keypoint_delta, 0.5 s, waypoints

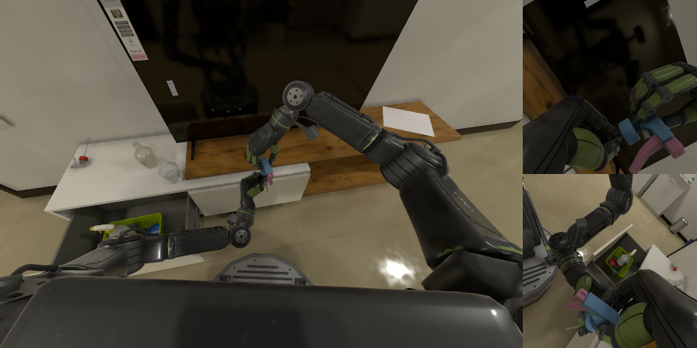R 10 445 345, 5 100 1, -92 5 -39, 17, tips 16 29 124, 21 62 125, 4 61 126, -12 62 122, -27 61 109. L 17 507 347, 79 -22 58, 60 1 -80, 0, tips 15 -41 123, 22 -50 125, 4 -47 123, -13 -47 122, -27 -51 109. Base. Camera 1139, 0 82 57, 100 0 0

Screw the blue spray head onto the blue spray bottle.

R500500500484501493516499507t501524492i500485496m501495497r500497499l500496500 L500500500t501485494i498511495m500502499r500500500l502501500 B500500500
